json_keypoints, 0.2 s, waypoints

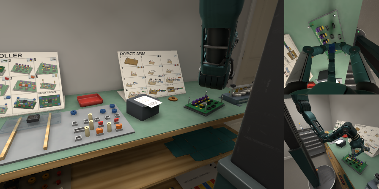R 361 -392 129, 0 1 -100, -81 59 0, 14, tips 0 -15 151, 15 9 152, -12 7 151. Base. Camera -167 290 365, 83 -43 -36, -45 -89 3
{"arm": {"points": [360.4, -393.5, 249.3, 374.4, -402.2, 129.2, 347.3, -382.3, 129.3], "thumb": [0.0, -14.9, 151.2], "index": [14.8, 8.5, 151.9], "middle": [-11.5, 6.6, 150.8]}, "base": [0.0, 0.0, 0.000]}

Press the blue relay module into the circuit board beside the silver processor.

{"arm": {"points": [361.1, -392.3, 248.7, 369.5, -398.3, 128.7, 352.9, -386.2, 128.7], "thumb": [1.0, -2.4, 145.2], "index": [-3.7, -6.5, 139.5], "middle": [0.0, 3.2, 145.3]}, "base": [0.1, 0.0, 0.000]}
